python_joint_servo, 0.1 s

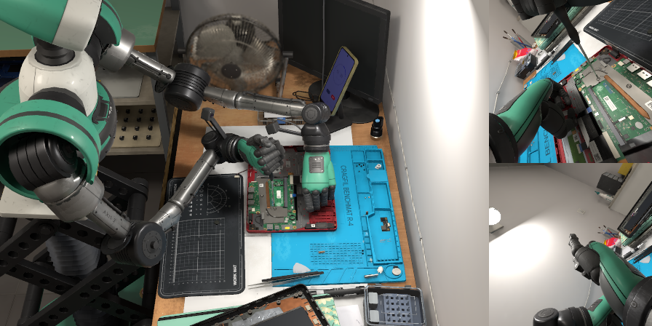R joints 31 1 -62 85 88 98 -3, 514 -14 225, 94 2 35, -3 -99 15, 0, tips 54 100 77, 23 46 56, 5 45 53, -12 42 46, -29 40 43. L joints 53 4 -34 57 60 -81 -69, 555 -10 10, 0 1 -100, 6 100 1, 1, tips 18 -35 106, 18 -59 108, 7 -43 74, -10 -40 65, -21 -39 59. Torso joints 226. Base. Camera 439 -1183 1246, -2 73 -68, 100 -3 -6
right.servo_j([0.536, 0.022, -1.079, 1.487, 1.531, 1.702, -0.046])
right.gripper.move(0.000)
right.move_thumb(0.054, 0.100, 0.077)
right.move_index(0.023, 0.046, 0.056)
right.move_middle(0.005, 0.045, 0.053)
right.move_ring(-0.012, 0.042, 0.046)
right.move_little(-0.029, 0.040, 0.043)
left.servo_j([0.933, 0.063, -0.596, 0.994, 1.040, -1.418, -1.196])
left.gripper.move(0.001)
left.move_thumb(0.018, -0.035, 0.106)
left.move_index(0.018, -0.059, 0.108)
left.move_middle(0.007, -0.043, 0.074)
left.move_ring(-0.010, -0.040, 0.065)
left.move_little(-0.021, -0.039, 0.059)
torso.move(0.226)
base.move(0.000, 0.000, 0.000)

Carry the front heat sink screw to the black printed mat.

right.servo_j([0.545, -0.019, -1.058, 1.434, 1.508, 1.752, -0.062])
right.move_thumb(0.055, 0.100, 0.077)
right.move_index(0.023, 0.048, 0.055)
right.move_middle(0.005, 0.047, 0.052)
right.move_ring(-0.013, 0.043, 0.045)
right.move_little(-0.029, 0.042, 0.044)
left.servo_j([0.934, 0.060, -0.600, 0.977, 1.035, -1.411, -1.202])
left.gripper.move(0.003)
left.move_index(0.017, -0.062, 0.111)
left.move_middle(0.006, -0.044, 0.075)
left.move_ring(-0.010, -0.040, 0.066)
left.move_little(-0.021, -0.038, 0.059)
